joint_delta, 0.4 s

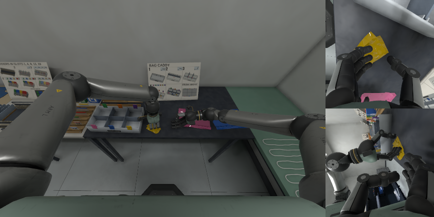R joints 71 49 -111 88 5 45 -120, 532 -60 874, 0 98 -21, 0 -21 -98, 20, tips 0 27 111, 23 65 147, 0 65 147, -23 65 147. L joints 90 14 -115 89 -65 -10 -3, 560 64 784, 18 4 -98, 96 22 19, 34, tips 0 27 145, 23 -25 146, 0 -25 146, -23 -25 146. Torso joints 707. Base. Head 0 49. Camera 133 -1 1431, 66 0 -75, 0 -100 0

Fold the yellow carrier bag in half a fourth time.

R500500500500500500500501t500500500i500501500m500501500r500501500 L513515479536546501341503t500500500i500499501m500497501r500500500
